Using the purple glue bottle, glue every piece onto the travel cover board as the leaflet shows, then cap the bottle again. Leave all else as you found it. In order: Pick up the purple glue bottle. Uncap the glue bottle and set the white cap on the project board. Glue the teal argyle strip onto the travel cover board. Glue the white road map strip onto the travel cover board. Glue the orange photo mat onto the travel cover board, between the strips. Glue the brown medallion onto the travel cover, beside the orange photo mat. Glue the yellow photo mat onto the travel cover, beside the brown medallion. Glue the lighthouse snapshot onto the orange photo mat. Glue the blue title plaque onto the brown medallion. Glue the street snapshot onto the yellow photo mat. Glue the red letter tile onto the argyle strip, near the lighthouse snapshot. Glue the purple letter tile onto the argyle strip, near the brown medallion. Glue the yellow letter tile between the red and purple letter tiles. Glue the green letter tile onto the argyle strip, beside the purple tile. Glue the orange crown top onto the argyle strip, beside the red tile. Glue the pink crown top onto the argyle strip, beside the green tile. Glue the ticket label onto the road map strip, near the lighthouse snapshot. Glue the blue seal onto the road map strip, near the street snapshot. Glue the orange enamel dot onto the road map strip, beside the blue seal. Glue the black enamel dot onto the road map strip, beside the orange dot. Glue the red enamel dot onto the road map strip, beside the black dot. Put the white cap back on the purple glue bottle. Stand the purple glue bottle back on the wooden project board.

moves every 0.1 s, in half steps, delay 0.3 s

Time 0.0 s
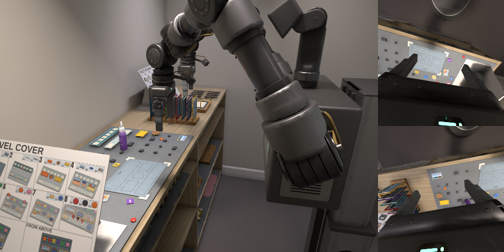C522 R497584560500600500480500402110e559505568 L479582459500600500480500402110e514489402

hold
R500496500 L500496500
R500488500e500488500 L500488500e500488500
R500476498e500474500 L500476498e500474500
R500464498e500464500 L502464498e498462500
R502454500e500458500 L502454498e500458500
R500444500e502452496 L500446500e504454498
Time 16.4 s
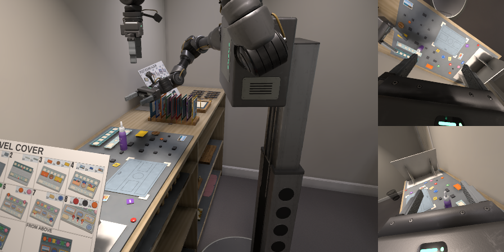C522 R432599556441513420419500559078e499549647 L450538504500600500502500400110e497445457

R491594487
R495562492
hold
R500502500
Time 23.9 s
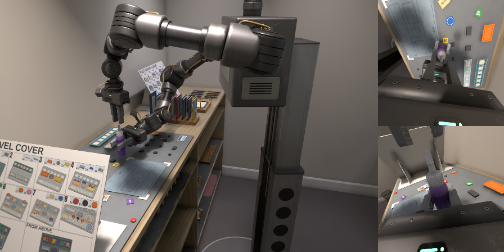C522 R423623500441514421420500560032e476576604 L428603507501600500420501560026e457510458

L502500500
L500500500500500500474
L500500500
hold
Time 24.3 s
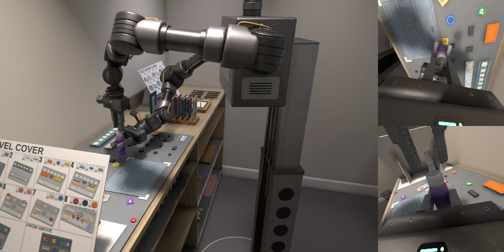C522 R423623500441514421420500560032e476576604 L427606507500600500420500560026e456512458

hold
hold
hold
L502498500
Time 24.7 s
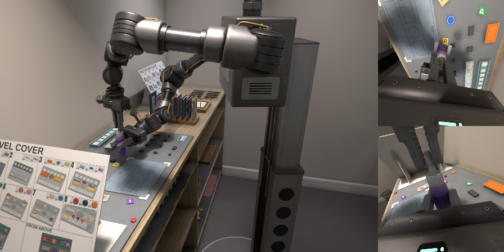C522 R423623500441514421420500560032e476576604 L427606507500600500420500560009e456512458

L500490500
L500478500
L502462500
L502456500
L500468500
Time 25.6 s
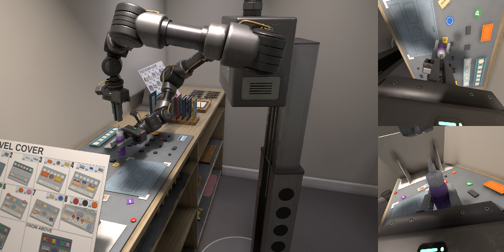C522 R423623500441514421420500560032e476576604 L428598507500600500420500560009e457506458

L480510454
L461518412
L449524389e490506425
L450526387e494506429
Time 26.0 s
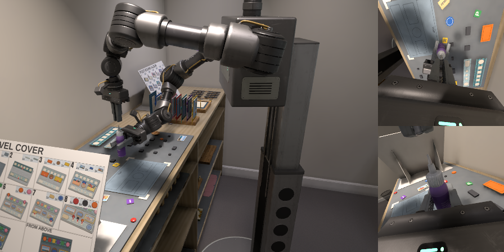C522 R423623501441514421420500560032e476576604 L426598503500600499420501560009e457507455

L451524389e496512433
R502498500497502494500 L451524393e497516440
R504498498481506466500 L451526393e499520448
R505498492463510439500 L451532393500500502500
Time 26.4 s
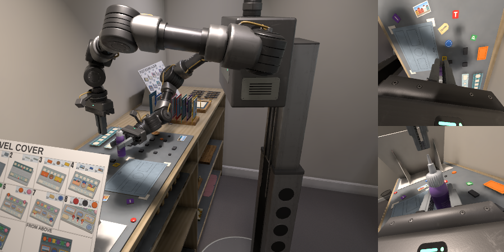C522 R422623500441514421420500560032e475576604 L415604480501600500420500560009e455509440

R507500491456514424500 L458554404
R507500489455516420500 L465578421e500572482
R507498491455518420500 L478600450e498596500
R507498493455520422500 L488612477
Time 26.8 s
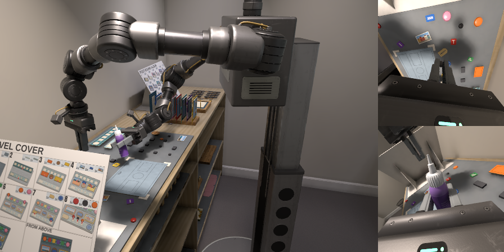C522 R423623499442519421432542560032e477577605 L405612458500600500420500560009e454515430

R507498493455522422500 L496620496
R507498493455522422500e508508503 L500616504
R507498491457524422500e504506500 L502584504e516584550
R507498491457526422500e506508501 L500544502
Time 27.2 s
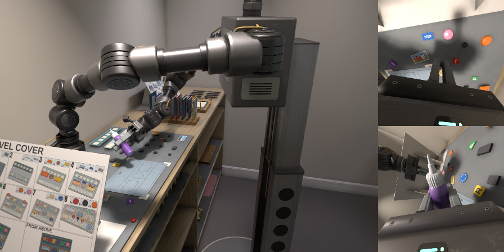C522 R425623497443526422480588544032e480579607 L401635450501600500420500560009e455536434

R507498491457528422500 L500516502
R507498491457530420500 L502508502500500500515
R505498490459530422500
R507502493458532424500 L502496502
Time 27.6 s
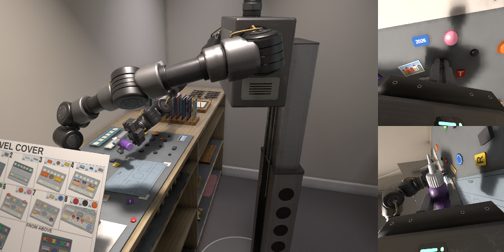C522 R426623495446534423546589506032e481581607 L402647450500600500420500560009e457548441

R505502494460534424500e509512493 L502462500
R505502494460534424500 L508426497
R505500492460536424500 L529402488500512500500e489416401
R506506495464536429500 L554396481500524500500
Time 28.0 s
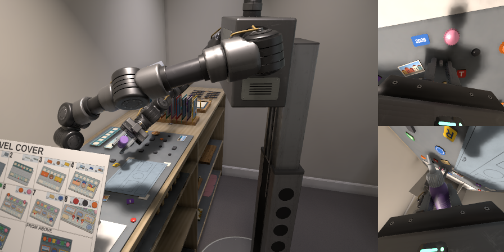C522 R427623493448540424580553473032e484585605 L402644451500600500420500560024e457546439

R507524493476524454500 L566392476500530500500e512404387
R507542491490510481500 L575394474500534498500e521402401
R505532494 L578396475500534498500
L578396475500534498500
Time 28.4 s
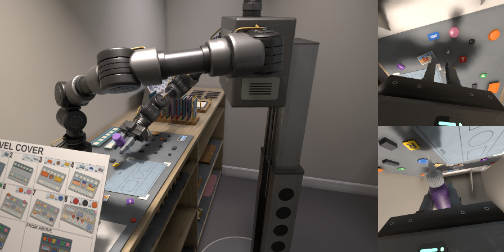C522 R428625492451545426584502446032e486588603 L411623447499600500429499571024e457526416

R500500500 L577396473500534498500
L577398473500534496500e543418440
L577398473500534496500e549408450
R502500500500502500500 L579396473500534496500e558400455
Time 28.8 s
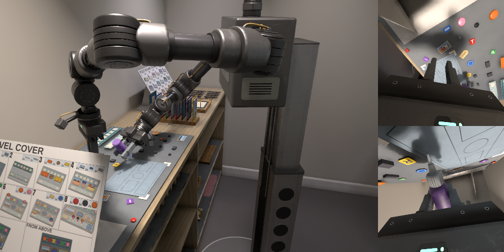C522 R428630491451545426583500445032e488590601 L427601442498600500449499586024e464509398

L581396473500534498500e564412455
L574404476500530498500e564422461
L548440484500520496500e540450481
hold
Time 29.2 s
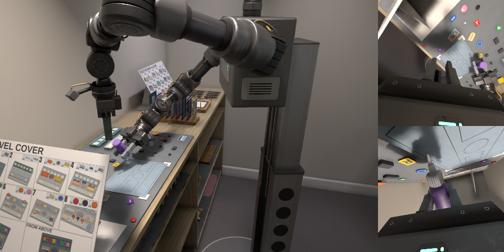C522 R429630491450545426583500444032e488591601 L443579436498600501472499596024e476489388

L500500498
hold
hold
hold
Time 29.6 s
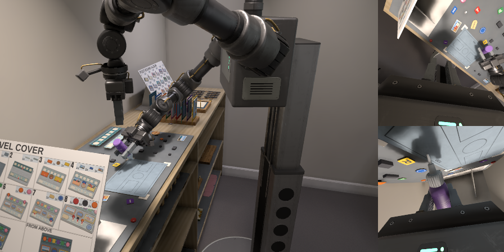C522 R429630491450545426583500444032e488590601 L449571434500600501481499598024e481483385

R504496500 L506498501
L504498500
hold
L500500500
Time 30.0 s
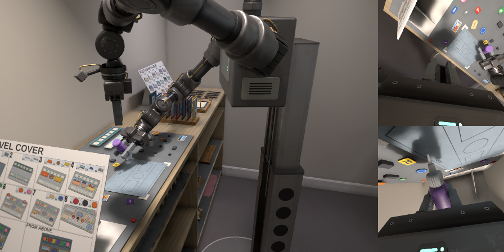C522 R429629491450545426583500444032e488590601 L449571434500600501481499598024e481483385

hold
hold
R500510500500498500500
R498520502500498498500
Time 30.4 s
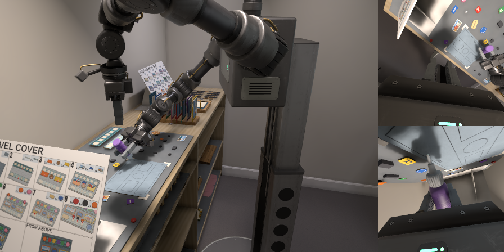C522 R429629491450545426583500444032e488590601 L449571434500600501481499598024e482483385

R498520502
R498514500
R500512500
R502512500
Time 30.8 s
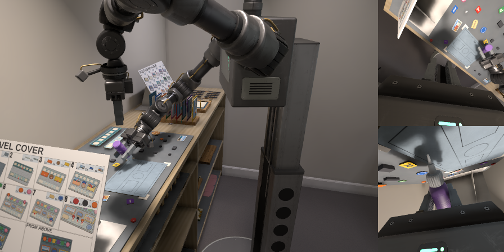C522 R428632491451546426583500445032e488591600 L449571434500600501481499598024e482483385

hold
hold
R500488500e494492505
R499480494e488490501
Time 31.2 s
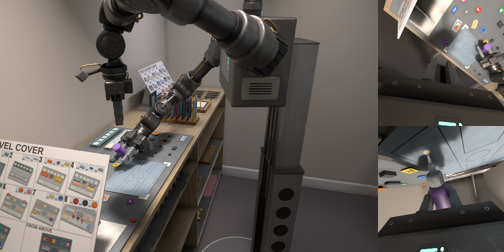C522 R428635491451546426583500445032e489592600 L449571434500600501480499598024e481483385

R489484463e481498470
R480494426e476506432
R476500408e474506411
R478502412e477502416
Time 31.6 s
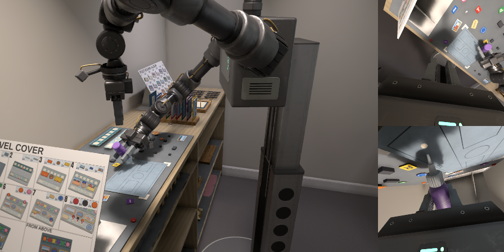C522 R427632488451546426583500445032e486591598 L449571434500600501481499598024e482483385

R487504445e487500445
R497506484
R502510504
R502512504
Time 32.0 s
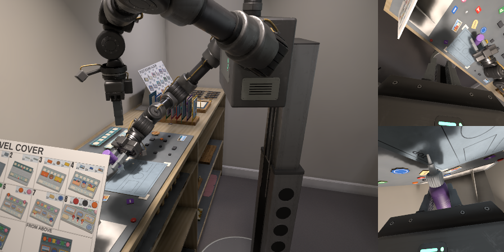C522 R423633471451546426584500445032e482592581 L449571433500600501480499598024e482483385

hold
R500500498
R500488498
R498480496
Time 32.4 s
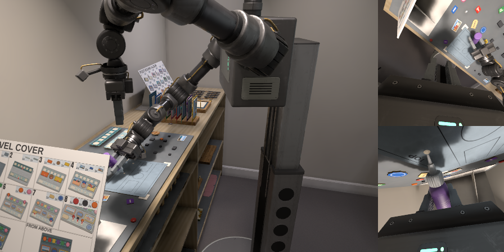C522 R423635471451546426583500445032e482592581 L449571434500600501481499598024e481483385

R491484465
R482494428
R476500406
R476502410
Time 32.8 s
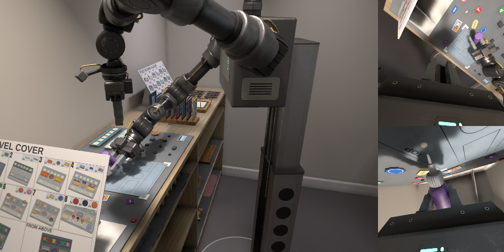C522 R422632469451546426583500445032e481591578 L449571434500600501480499598024e482483385

R487504447
R497508484
R502510504
R502510504
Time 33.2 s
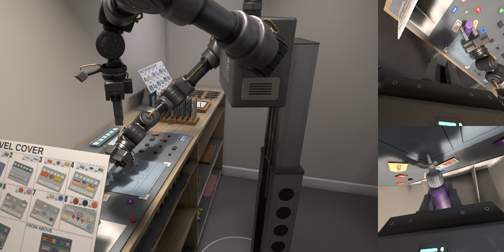C522 R418633451451546426584500445032e479590560 L449571433500600501480499598024e482483385

R500508502
R500502498
R500490498e492494505
R506480501e491494509
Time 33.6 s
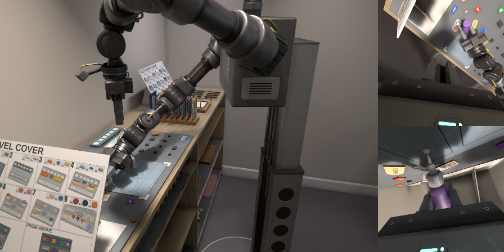C522 R418635452451546426583500445032e480590559 L449571434500600501481499598024e481483385

R530482501e505506516
R558492497e520520520
R575500494e528528521
R571502494e527526516
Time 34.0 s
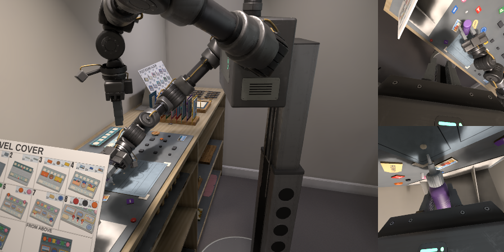C522 R420632451451546426583500445032e479590561 L449571434500600501480499598024e482483385

R545506496e517516508
R514510499
R500512500
R498512500
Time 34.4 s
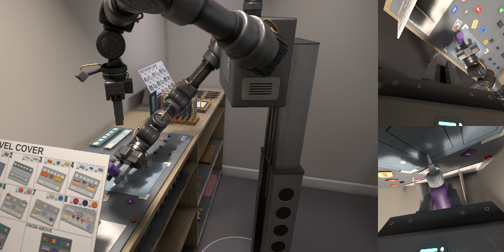C522 R434632450451546426583500445032e484595564 L449571434500600501480499598024e482483385

R500508500
R502500500
R502488500
R500480502
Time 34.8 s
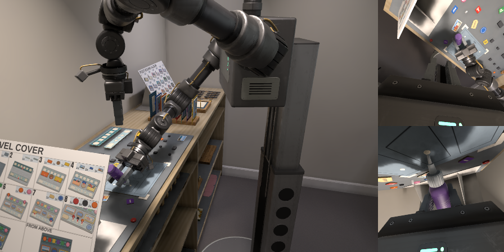C522 R433635450451546426583500445032e485595564 L449571434500600501480499598024e482483385

R498484502
hold
R502498500
hold
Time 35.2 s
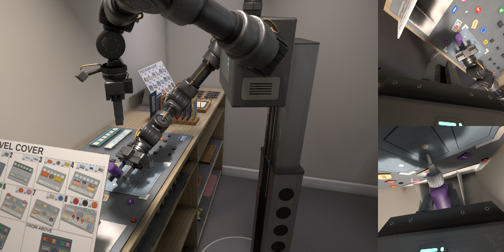C522 R434632450451546426583500445032e484595564 L449571434500600501481499598024e482483385

R506500497
R523500486
R546500476
R559500471
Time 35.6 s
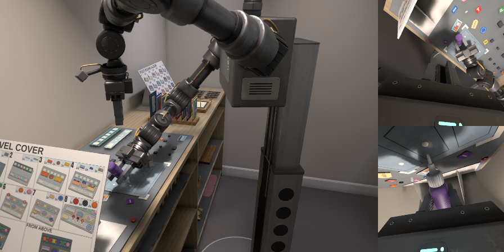C522 R434632450451546426583500445032e485595564 L449571434500600501481499598024e482483385

R557500471
R536504483
R512510495
R500512500
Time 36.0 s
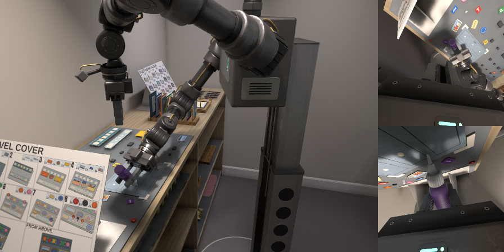C522 R445632444451546426583500445032e489598561 L449571434500600501481499598024e482483385

R498512500
Re496498500
R502498500
R502488500
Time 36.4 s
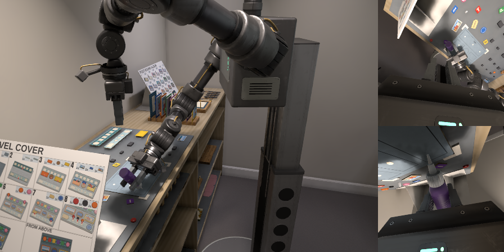C522 R446635444451546426583500445032e491599560 L449571434500600501481499598024e482483385

R501480506
R509486539
R520494574
R524500592e512506595
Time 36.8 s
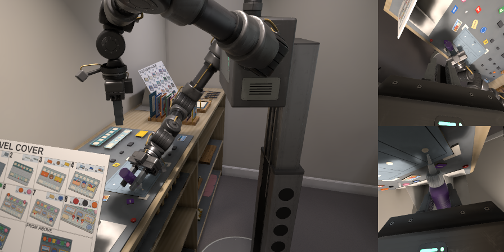C522 R446633444451546426583500445032e490599561 L449571434500600501481499598024e482483385

R522500588e510502589
R515506558e511502557
R504512518e508502519
R500512498e504502498
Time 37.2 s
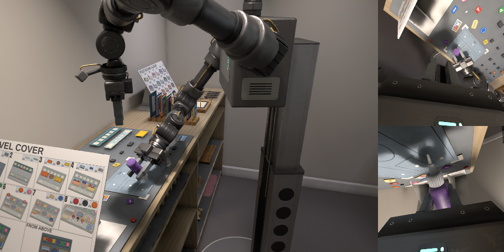C522 R451632461451546426583500445032e492600578 L449571434500600501481499598024e482483385

R500512496e502502496
hold
hold
R502488502
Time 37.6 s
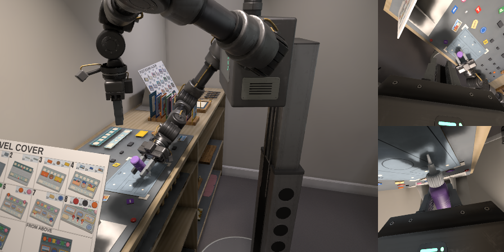C522 R451634463451546426583500445032e493601580 L449571434500600501480499598024e482483385

R496480502
R473484506
R451496512
R438500517
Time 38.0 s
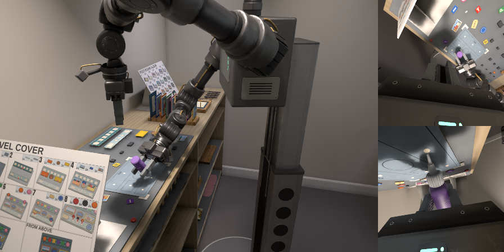C522 R451633464451546426583500445032e493600581 L449571434500600501481499598024e481483385

R440502517
R465504511
R490508505
R500510500
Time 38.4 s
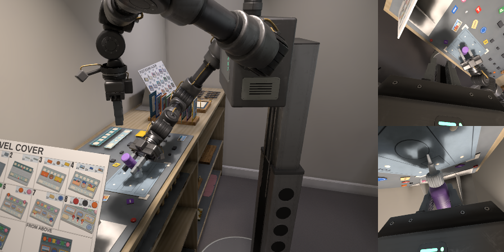C522 R440632467451546426583500445032e488597582 L449571434500600501481499598024e482483385

R502512500e498500498
hold
R500500500
R500488500
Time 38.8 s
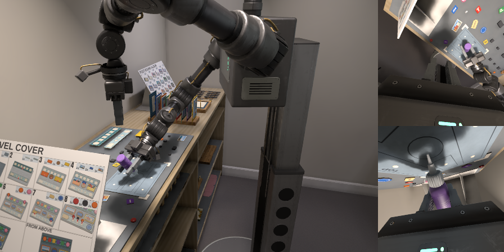C522 R438634467451546426583500445032e487596581 L449571434500600501481499598024e482483385

R501480506
R509484533
R517496562
R521500578
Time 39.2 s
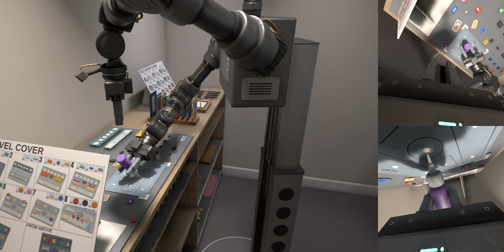C522 R438633468451546426583500445032e487596582 L449571434500600501481499598024e482483385

R519500576e520490572
R512504547e512492543
R505510514e507500513
R500514498e504506498
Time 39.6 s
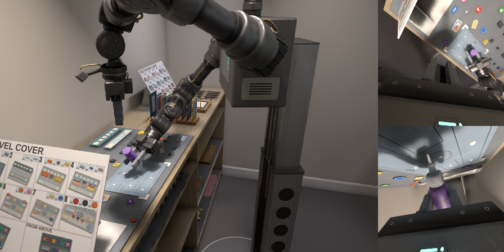C522 R442632482451546426583500445032e491595597 L449571434500600501481499598024e482483385

R500512496e502504496
R500506500
hold
R500490502
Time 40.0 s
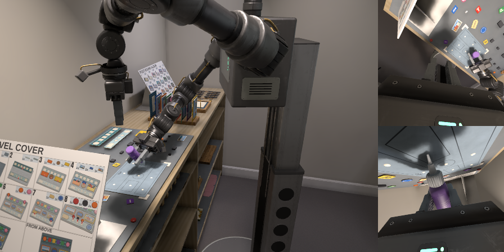C522 R443635484451546426583500445032e492595598 L449571434500600501480499598024e482483385

R500480500
R500484498
hold
hold
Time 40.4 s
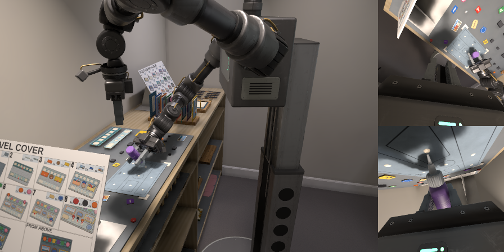C522 R443633484451546426583500445032e491594599 L449571434500600501481499598024e482483385

hold
hold
hold
R500500500
hold
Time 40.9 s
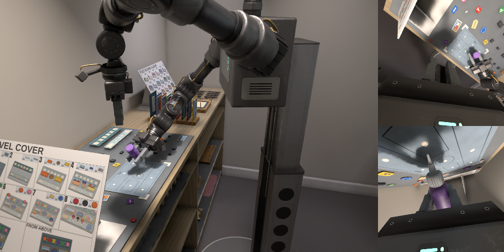C522 R443632484451546426583500445032e491594599 L449571434500600501481499598024e482483385

hold
R526500500
R554502499
R566502498
R562500497
R538504497
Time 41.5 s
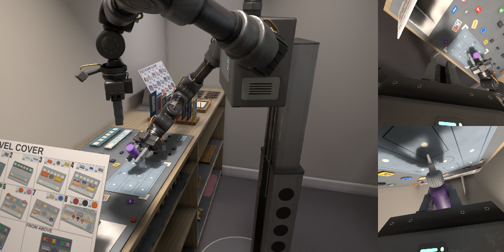C522 R446632484451546426583500445032e494596599 L449571434500600501481499598024e482483385

R514510499e506504501
R502512500
R498512500
R500508500
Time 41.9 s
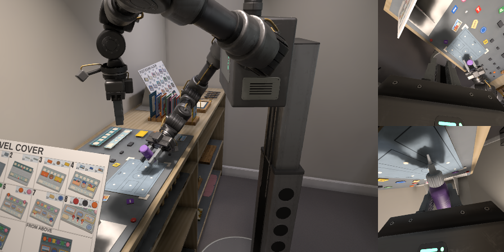C522 R457633483451546426583500445032e499599600 L450571434500600501480499598024e482483385

R502500500
R500490500
R502478504
R506468519
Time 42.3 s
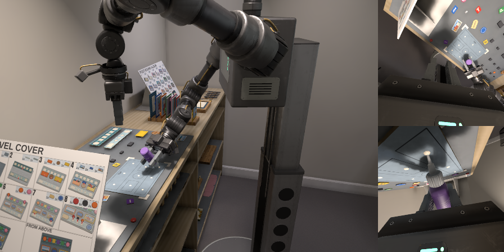C522 R457635483451546426583500445032e499599600 L449571434500600501480499598024e482483385

R513462535
R516460544
R517464540
R512478523
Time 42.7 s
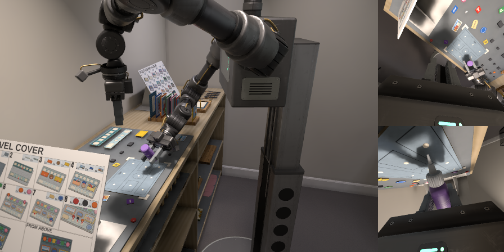C522 R458630486451546426583500445032e499597604 L449571434500600501481499598024e482483385

R503492508
hold
hold
R490474519510492521500
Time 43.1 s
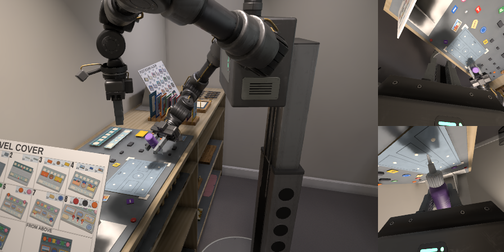C522 R461624493451546426583500445032e500595610 L449571434500600501481499598024e482483385

R480450544522484542500
R468442565533476559500e485450559
R461448575540472572500e492444566
R459450581546472576500
